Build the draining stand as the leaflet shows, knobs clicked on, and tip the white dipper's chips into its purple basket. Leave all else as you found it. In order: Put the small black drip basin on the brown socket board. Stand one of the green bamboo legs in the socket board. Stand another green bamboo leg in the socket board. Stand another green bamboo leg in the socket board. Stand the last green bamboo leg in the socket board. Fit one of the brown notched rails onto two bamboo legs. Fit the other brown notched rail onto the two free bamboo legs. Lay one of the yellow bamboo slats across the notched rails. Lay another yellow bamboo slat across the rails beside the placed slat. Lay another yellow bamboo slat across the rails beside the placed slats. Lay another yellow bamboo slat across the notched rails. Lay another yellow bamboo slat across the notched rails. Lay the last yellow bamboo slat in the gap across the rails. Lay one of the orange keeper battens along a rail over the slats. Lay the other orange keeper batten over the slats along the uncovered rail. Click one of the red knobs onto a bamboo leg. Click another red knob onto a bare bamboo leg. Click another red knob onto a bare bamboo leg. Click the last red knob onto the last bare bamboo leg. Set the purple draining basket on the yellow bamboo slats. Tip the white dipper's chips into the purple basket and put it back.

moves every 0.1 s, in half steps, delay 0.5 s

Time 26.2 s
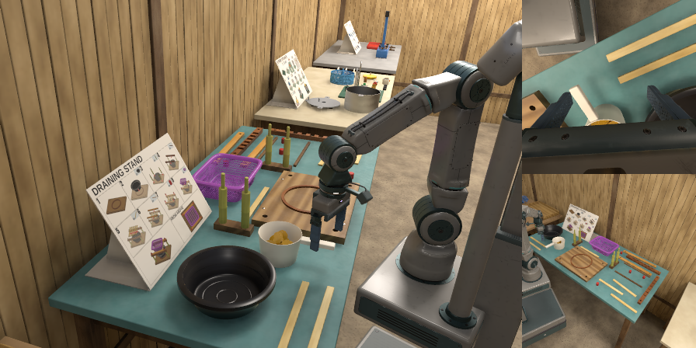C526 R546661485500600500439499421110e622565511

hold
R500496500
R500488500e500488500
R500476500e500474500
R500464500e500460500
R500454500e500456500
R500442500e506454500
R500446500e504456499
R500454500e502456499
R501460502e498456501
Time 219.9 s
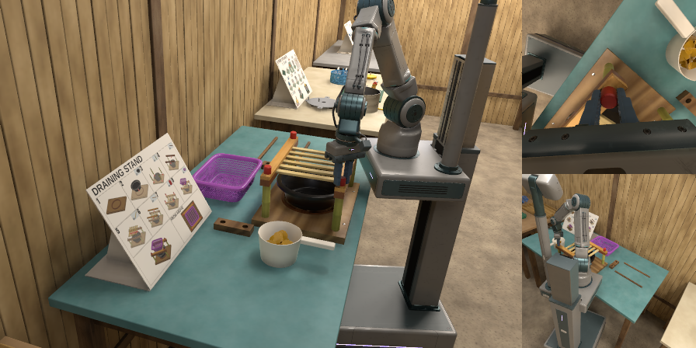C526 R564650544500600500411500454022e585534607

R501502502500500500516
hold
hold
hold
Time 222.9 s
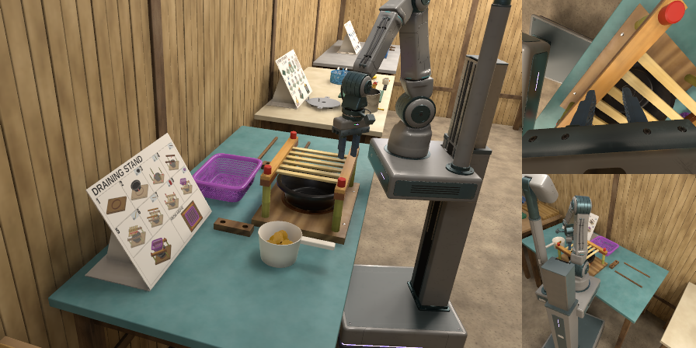C526 R579642575500600500411500454038e622523623

B480500499
hold
hold
hold
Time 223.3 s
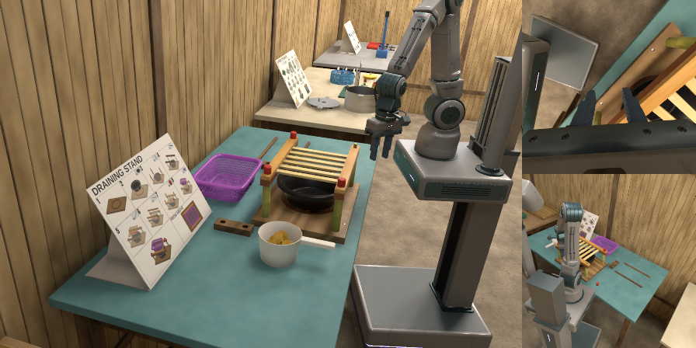C526 R603642575499600500411499454038e646523623

hold
hold
hold
R492500518500500500506
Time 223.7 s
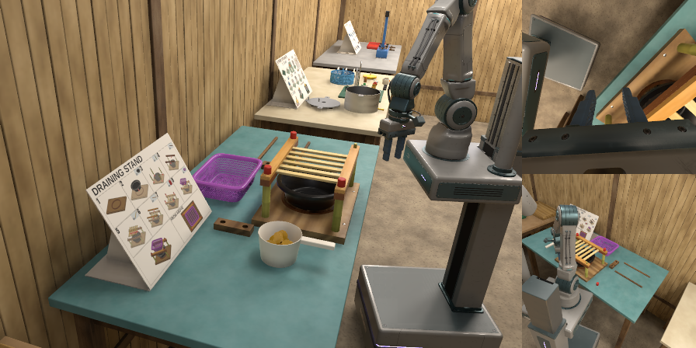C526 R607642575500600500411500454038e651523623

R482500537
R470500566
R463500585
R464502598
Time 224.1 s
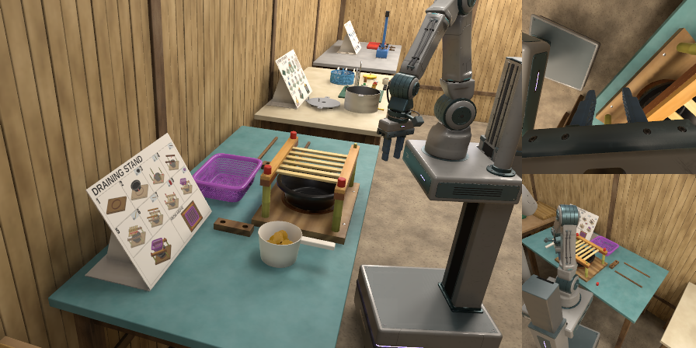C526 R607642575500600500411500454038e651523623

R466502601
R470500603
R476500606
R483500608
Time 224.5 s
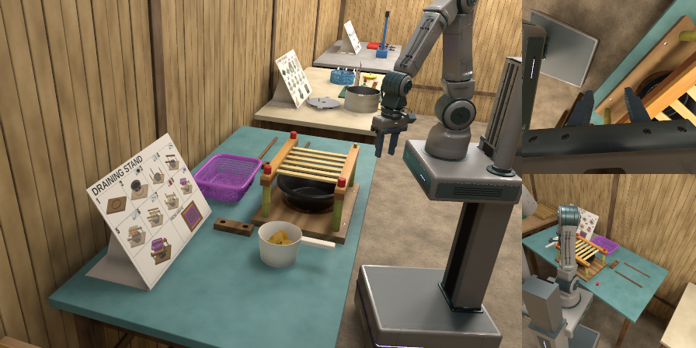C526 R602642587500600500411500454044e653523625

R486502608
R490504607
R496512605
R502534597
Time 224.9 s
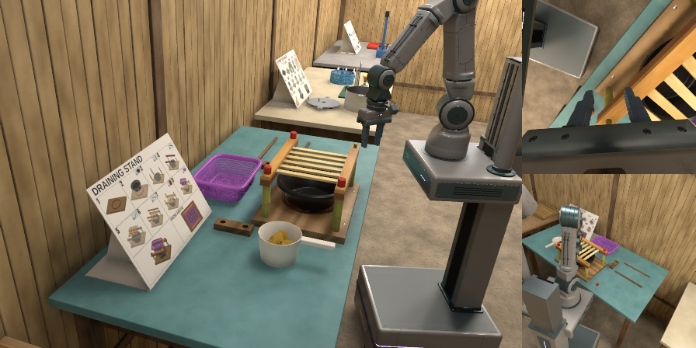C526 R595642608499600500411499454044e655522629

R504560584
R504582565
R504594550
R506596540e414538554
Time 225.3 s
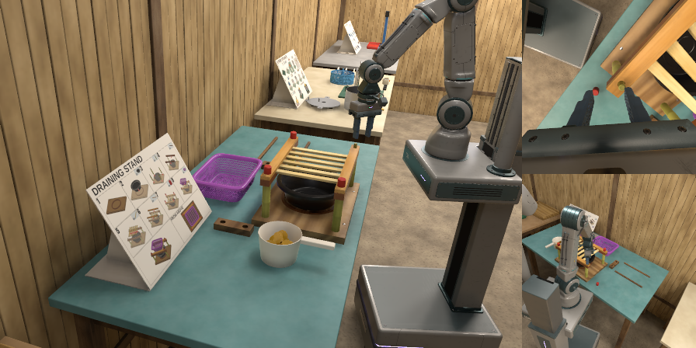C526 R593643630499600500411499454044e655522633

R507592536e417542548
R504572529e434538534
R503550519500500500500e454528517
R501524510
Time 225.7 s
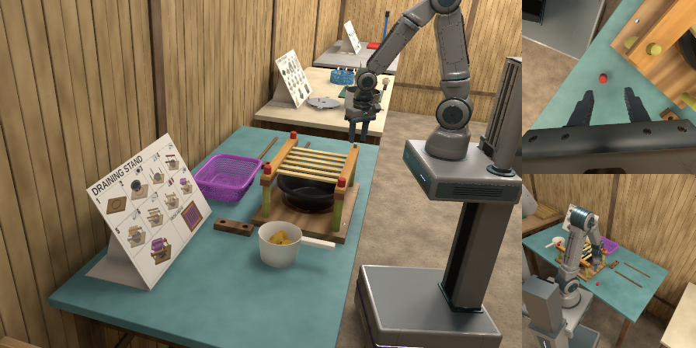C526 R594658644499600500411499454044e642526642

R501508504
hold
hold
R500516500
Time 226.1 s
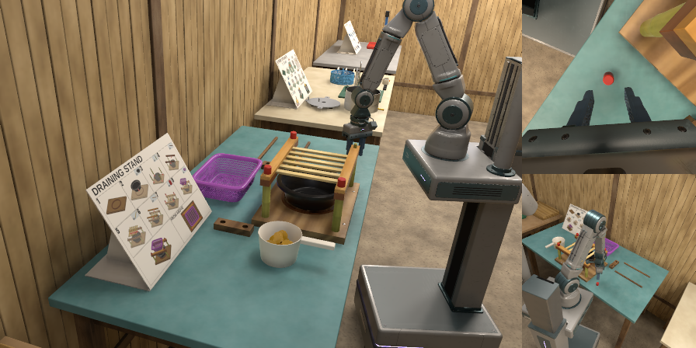C526 R595674650500600499411499454044e629534650

R500536500
R497558500
R498570501
R498568501
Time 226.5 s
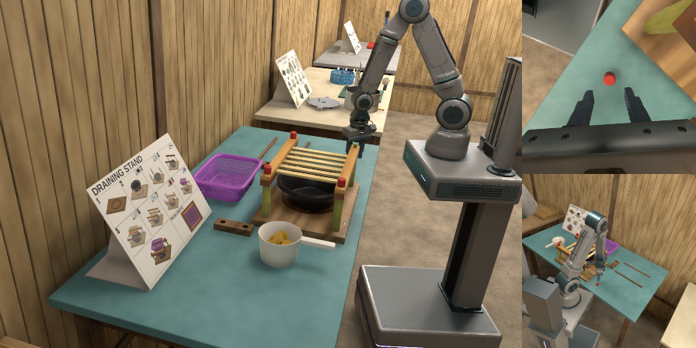C526 R595675650499600500411499454044e628534650

R500554500
R500536500
R501526502
R500514500
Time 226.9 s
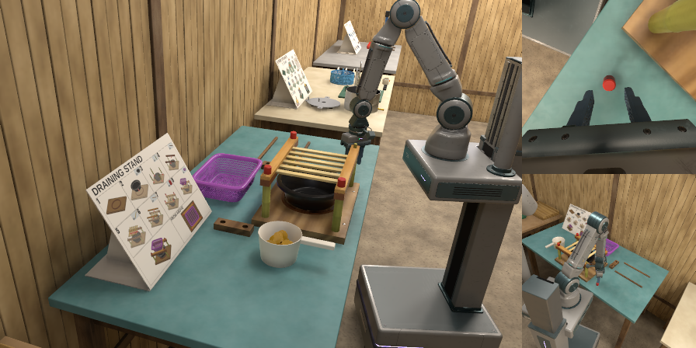C526 R594685651500600499411499454044e617542650

hold
hold
hold
R500500500500500500460
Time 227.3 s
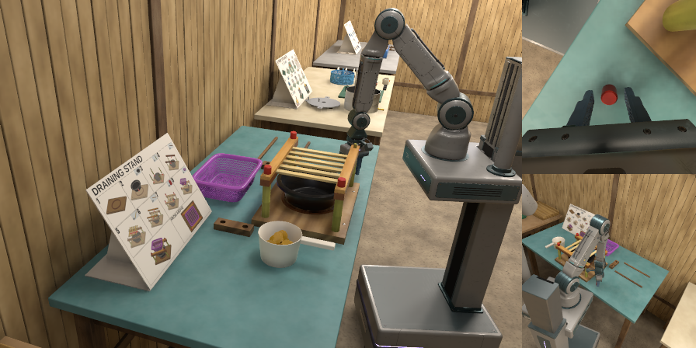C526 R594694651499600499411499454044e608549650

R500500500500500500460
R500500500500500500461
hold
R500496500
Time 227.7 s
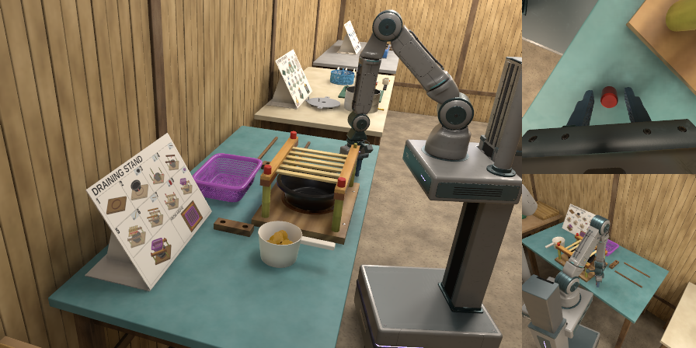C526 R594695650499600499411499454044e608549649

R500476500
R500450500
R500418497
R498398491
R497388481
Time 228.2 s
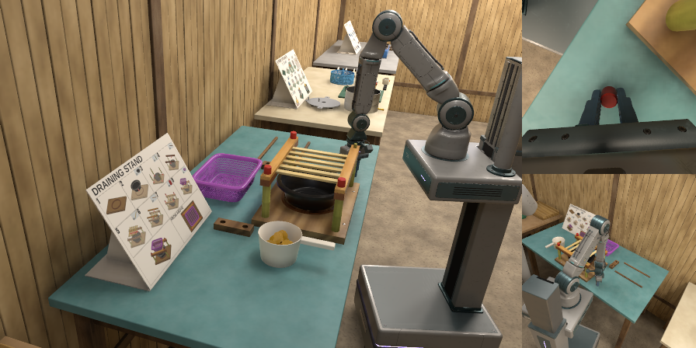C526 R594695650499600499411499454022e608549649

R495390473
R494390468
R491392465
R490396455
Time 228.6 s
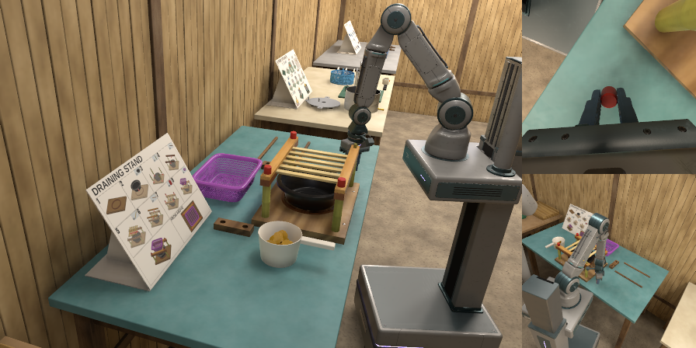C526 R594683650499600500411499454022e622538649

R487406442
R483428422
R481452411
R481478421
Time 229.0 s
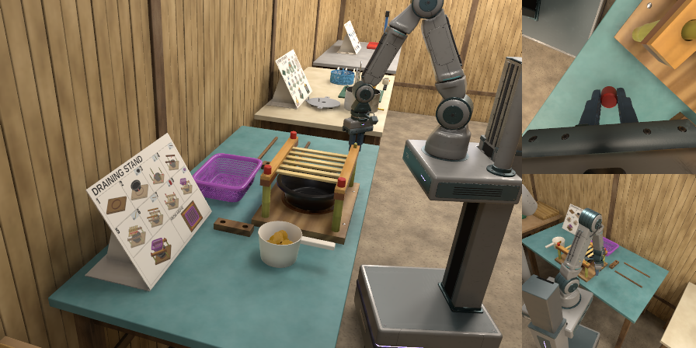C526 R593660645499600500411499454022e643526642

R485492444
R493500471
hold
hold
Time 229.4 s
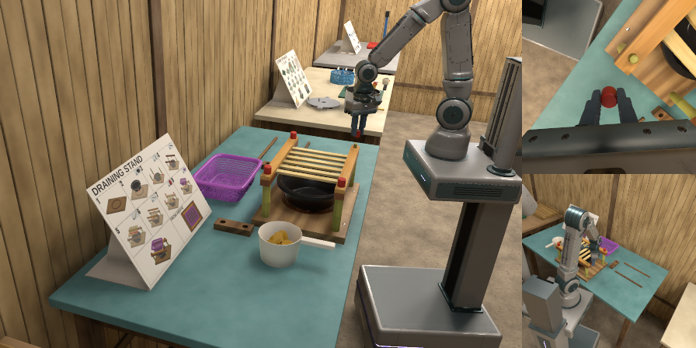C526 R591643632499600500411500454022e654522633

hold
hold
hold
R500512500
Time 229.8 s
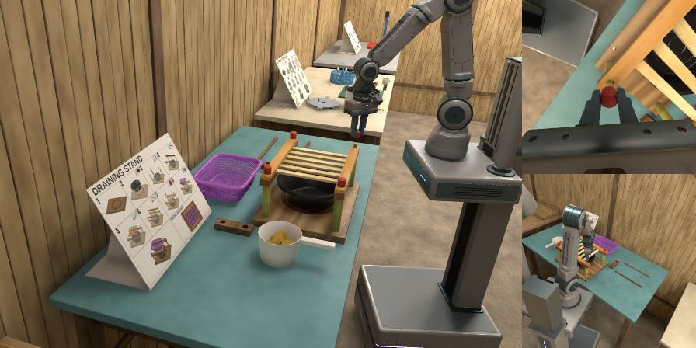C526 R588641622500600500411500454022e653523632

R498524501
R498528501500502500500
R500522500e482506513
R502518499
R501518502
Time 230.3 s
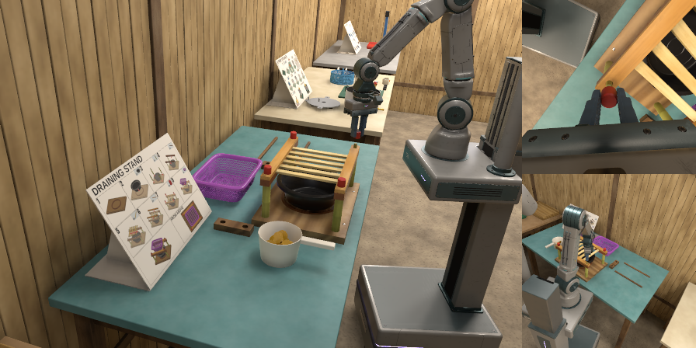C526 R588641622500600500411499454022e652523633

R500520500
R500524500
R500524500
R500522500
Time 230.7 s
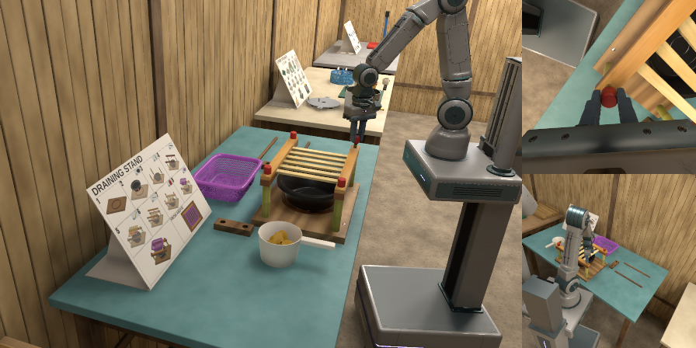C526 R588646622499600500411499455022e648524635

R500518500
hold
R500508500
R500498500
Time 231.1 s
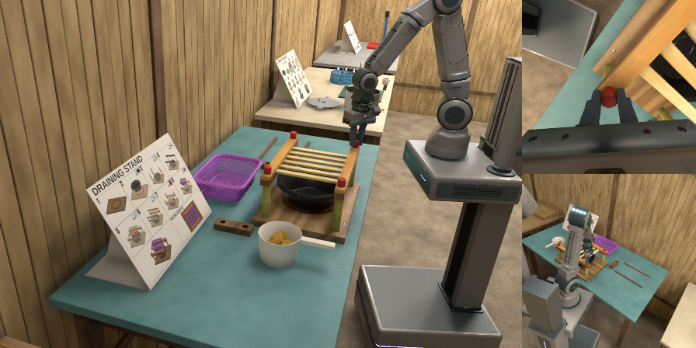C526 R588650622500600500411499455023e644525636

R500494500
R500490500
hold
hold
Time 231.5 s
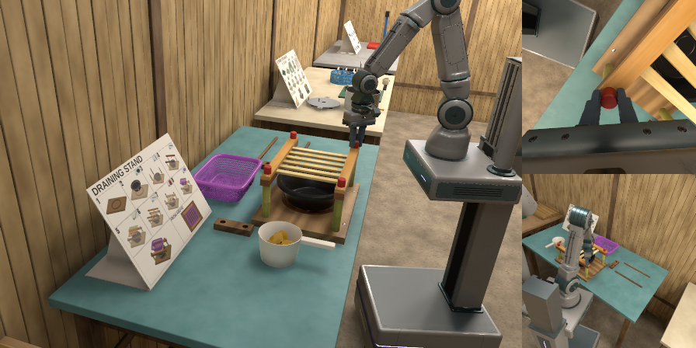C526 R588651622499600500411499455022e644525636

hold
R500504500
R500508500
hold
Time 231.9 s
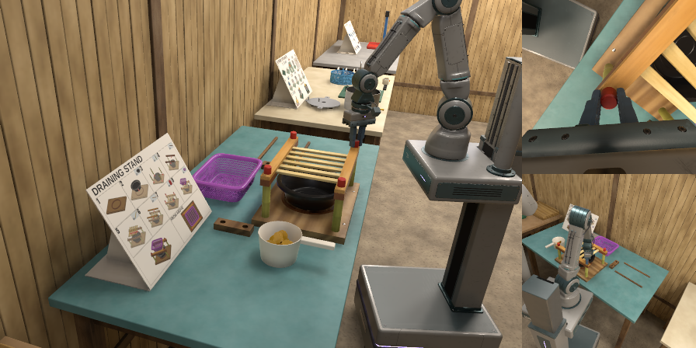C526 R588650622499600500411499455022e645525636

R500502500
hold
hold
R500500500500500500515
hold
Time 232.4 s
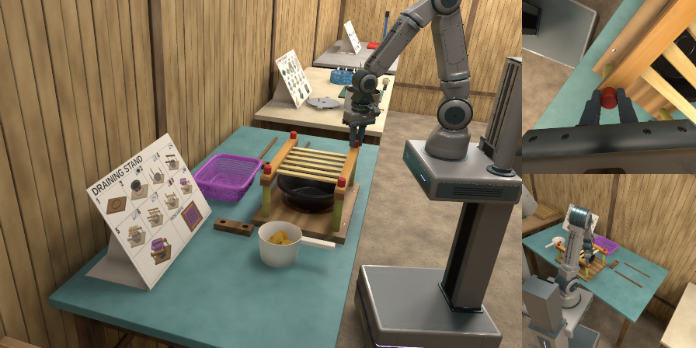C526 R588651622499600500411499455022e644525636

hold
hold
hold
hold
R497476500500500500508
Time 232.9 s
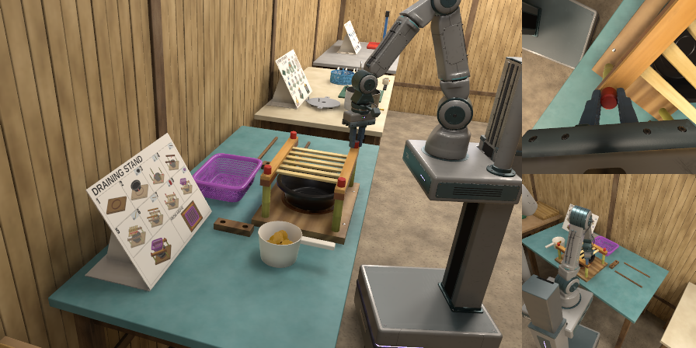C526 R588651622499600500411499455036e644525636

R489454499501502502500
R456446496501510504500
R424456492501520504500
R394476491501524504500
R384494489501526507500
R382506489501528510500
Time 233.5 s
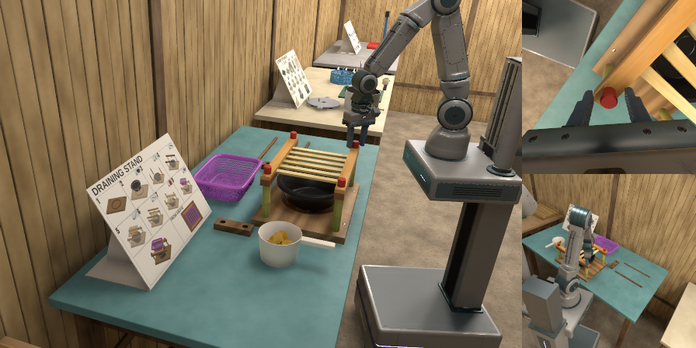C526 R588648622499600500411499455045e647524635

R383508488501530510500
R383508488499530508500e419542502
R382508489499528508500
R380510490499528511500
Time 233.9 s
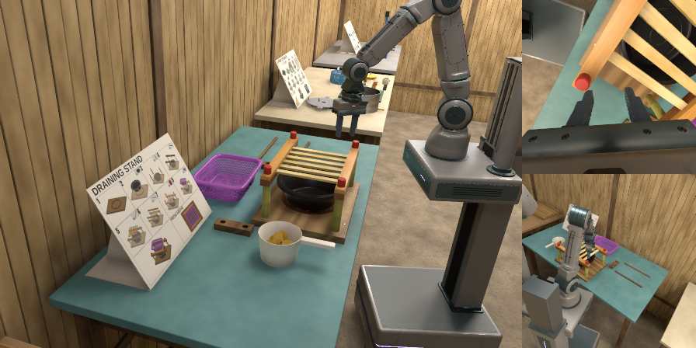C526 R571640620496600501406497467045e638527636

R383508488499528511500
R382508486498528510500
R382510489498528510500
R384522489498526510500
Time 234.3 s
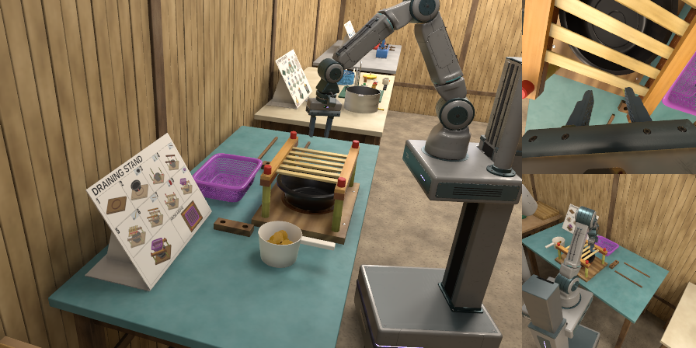C526 R548642617491600502401492487045e621536636

R392536488498524510500e429580482
R411562490499520508500e434584486
R432580495498516507500e444580485
R456574496500512506500e458564486
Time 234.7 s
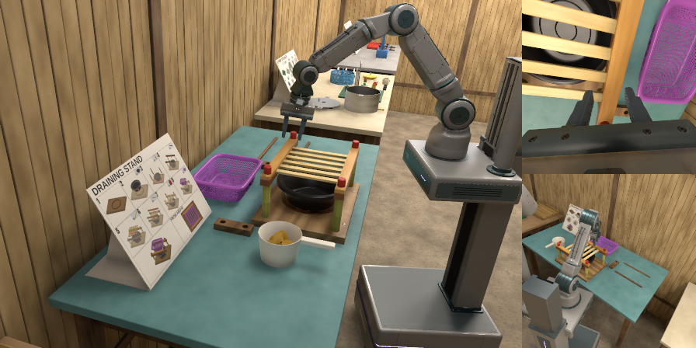C526 R523643615486599503401486507045e606548632

R470552497498508504500e474544491
R486528499
hold
hold
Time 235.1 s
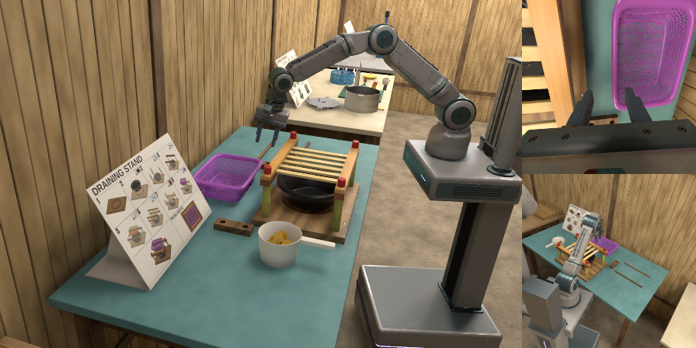C526 R503653613482598505405481524045e592565628

hold
R500520500
R499544498
R499572498500498500500
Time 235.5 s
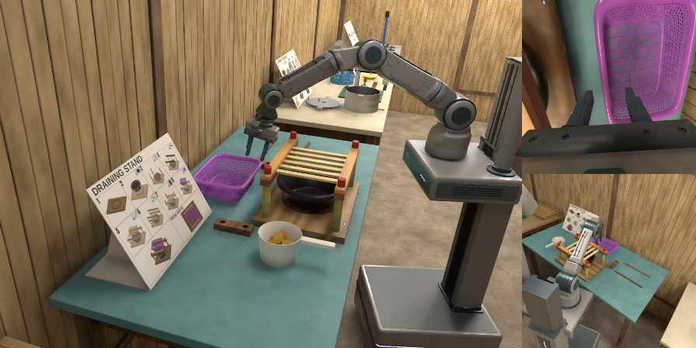C526 R498663613480598505406480529045e589571627

R494584500
R493582504
R490570504
R491550502
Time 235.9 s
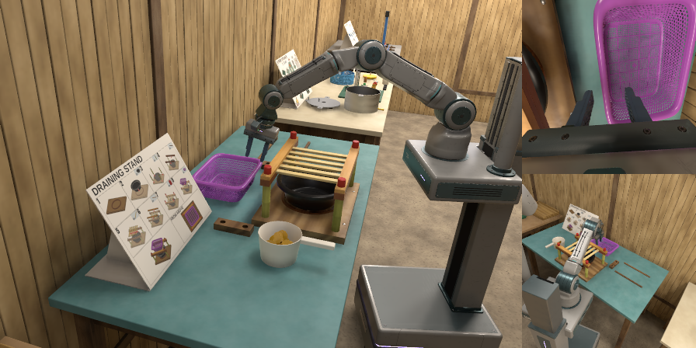C526 R498665612480598504406479528045e588573627

R493532501
R496516501
hold
hold
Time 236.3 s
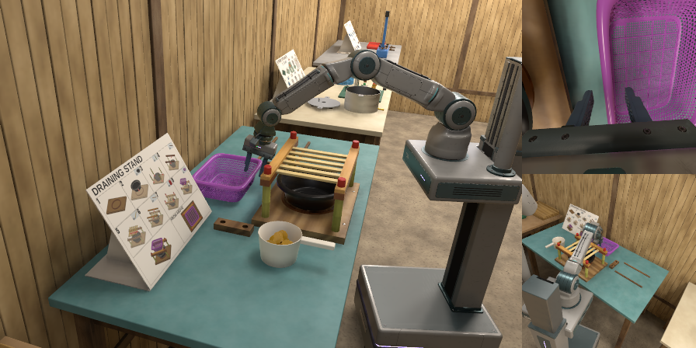C526 R496681613480598504406479528045e584582626

hold
R500498500500500500496
hold
R500500500500500500496
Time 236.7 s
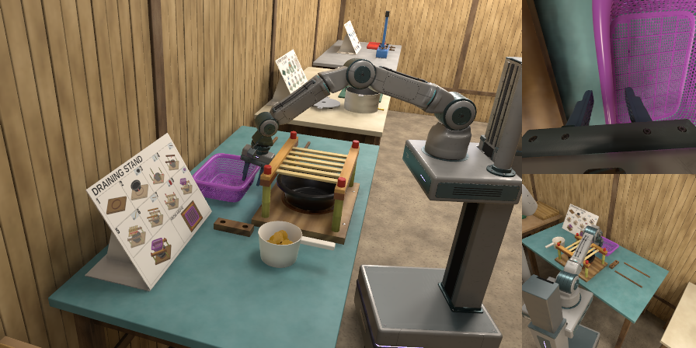C526 R495687613480598504406479528045e582586625

hold
R500500500500500500496
hold
R500500500501500502496
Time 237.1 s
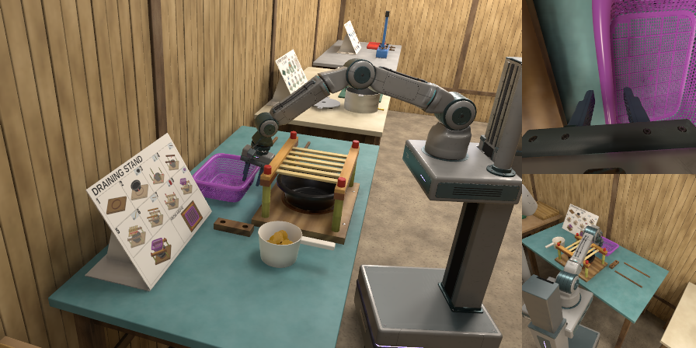C526 R495687613480598504406479528041e582586625

hold
R500500500500500500496
hold
R501500502500500500496
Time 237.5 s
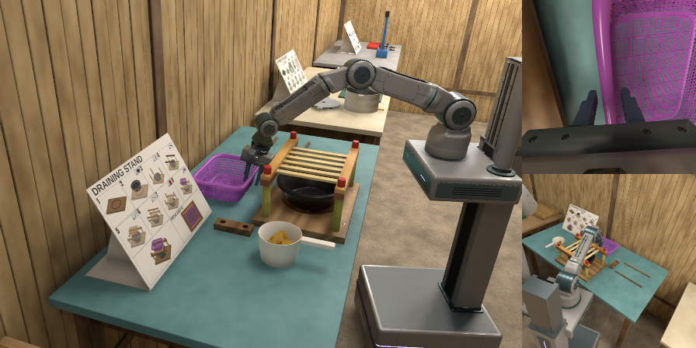C526 R495687613480598504406479528034e582586625

hold
R500498500500500500496
hold
R500500500500500500496
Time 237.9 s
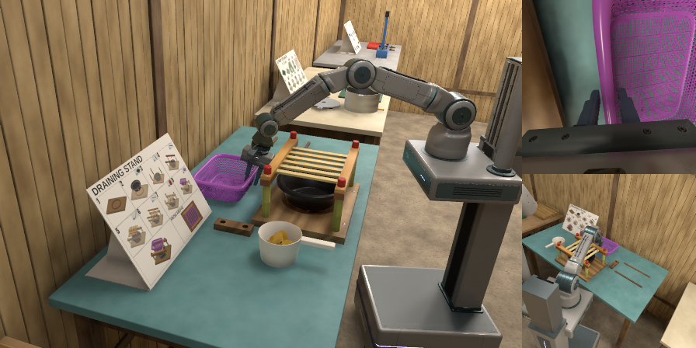C526 R495687613479598505406479528026e582586625

hold
R500500500500500500496
hold
R500488500
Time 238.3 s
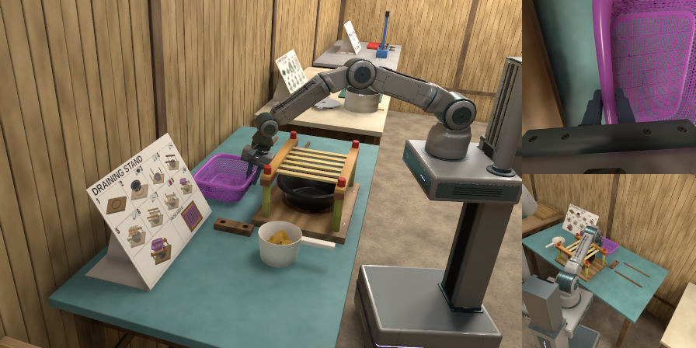C526 R495687613479598505406479528018e582586625

R500464500
R500430500e515458511
R504402499
R510386496
R522384492
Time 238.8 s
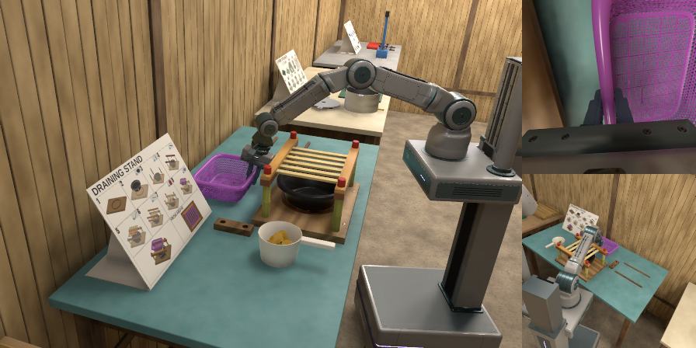C526 R495686613480598505406479528015e583585625

R534386487
R544392483
R553398478
R561404476500502500500e561422500
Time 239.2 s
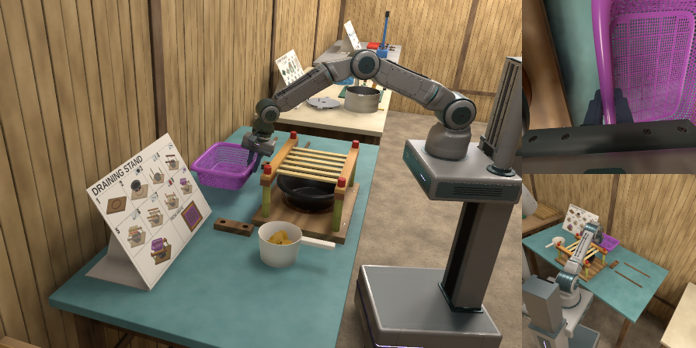C526 R496669613479598505406479528015e587575627

R573412474
R581422472
R592442465
R601464460
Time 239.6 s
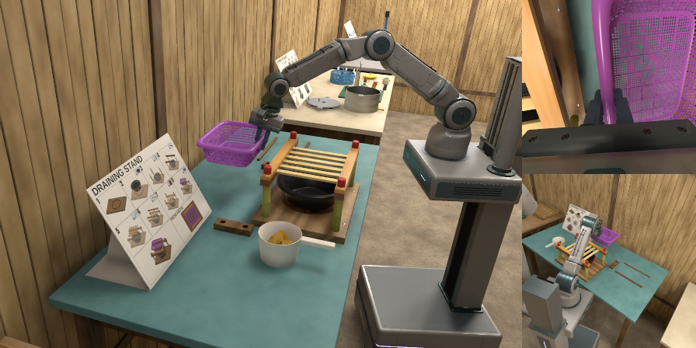C526 R505647609479598505406479527015e597558625

R608486459
R610500459500502497500
R609510458
R609516458500502500500
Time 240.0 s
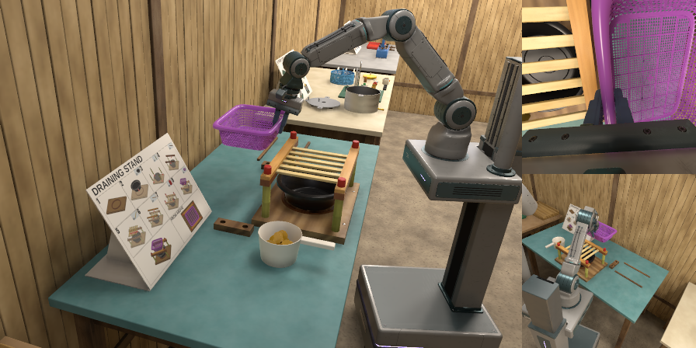C526 R521631603479598505406478528015e612542625

R608518459
R608520459500502500500
R592518465
R570516474
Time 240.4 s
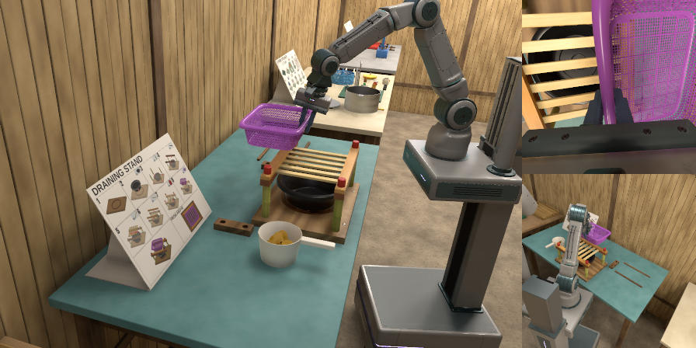C526 R543630595480598505406479529015e627532621

R541508483
R518504493
hold
hold
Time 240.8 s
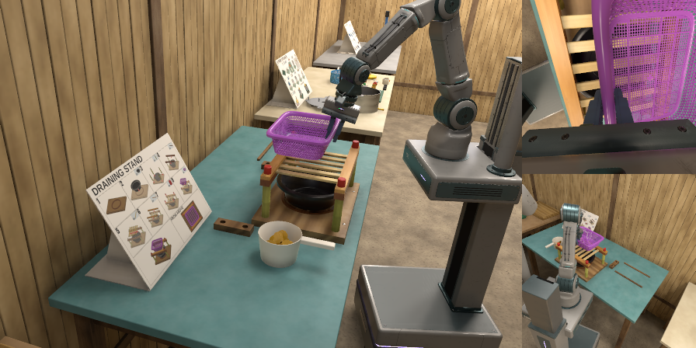C526 R565634586480598506407479530015e640527619

hold
hold
R498518501
R497534500e477510498
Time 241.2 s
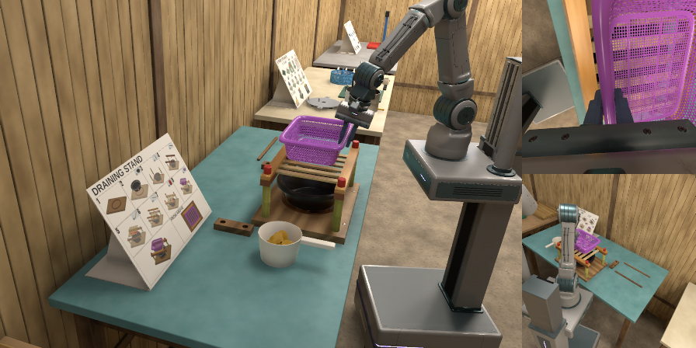C526 R570635584480598506407479530015e642526618

R499538498501500502500
R500528500
R502518499
R500516500
R498518501
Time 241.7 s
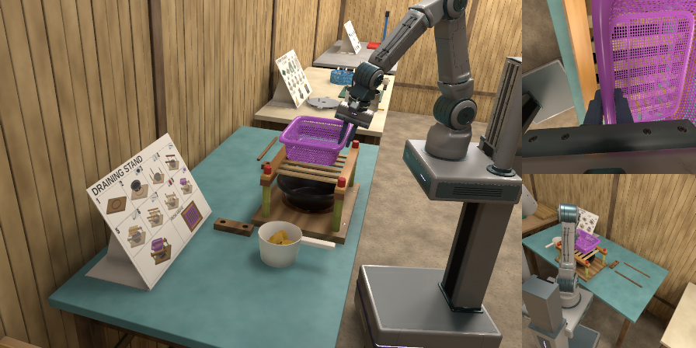C526 R570638585480598505407479530015e640527618

R500518503
hold
R500504500
hold
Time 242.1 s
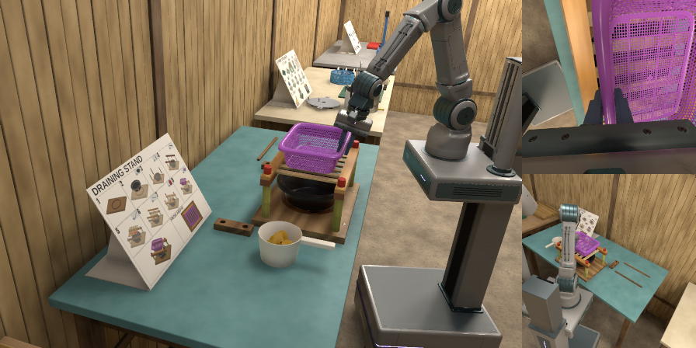C526 R570643584480598506407479530015e637528617

hold
R500504500500500500531
hold
hold
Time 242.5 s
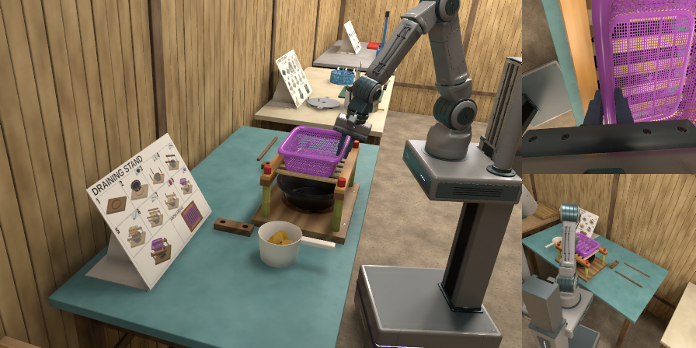C526 R570646584479598506407478530015e636529616

hold
hold
hold
R504478499
R510452496500500500503
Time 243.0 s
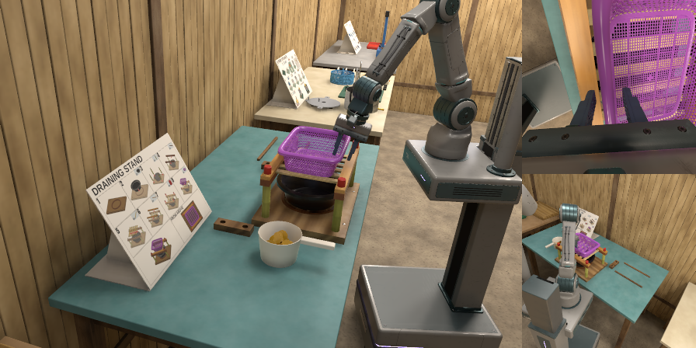C526 R570646584479598506407478530046e636529616

R512426492498498501500
R508418485503494503500
R496430461511480512500
R483454432518464521500
R475474413525456529500
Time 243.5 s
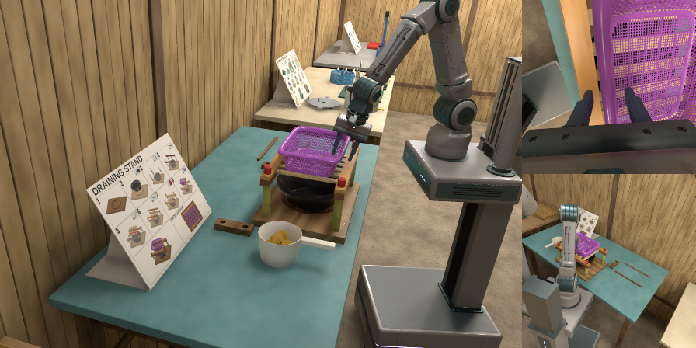C526 R570644584479598506407478530046e639528617

R472486410529454530500
R473492412533454529500
R473492412535456528500
R475492410536458527500
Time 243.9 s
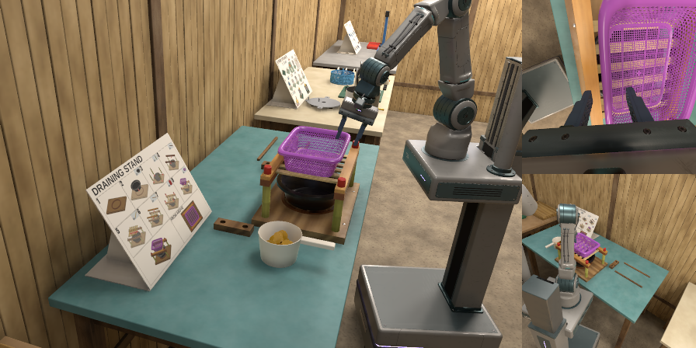C526 R571629579473596508406472520049e646525617

R475494410539460527500e468534433
R475510410544462526500
R473528412545466524500
R475556413545468524500
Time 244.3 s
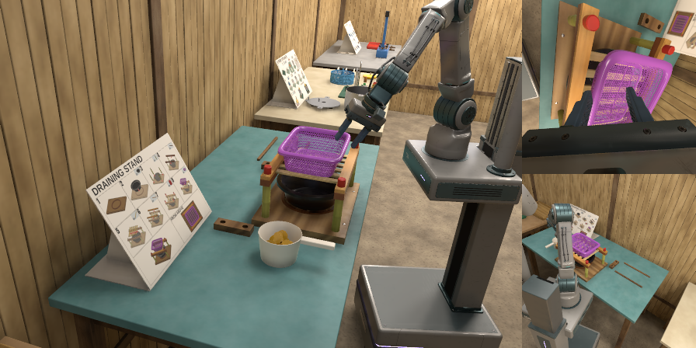C526 R566626561451586515413454482049e642529606

R477578416544472523500
R480592419544474520500
R480594422546476519500
R481594424547478520500
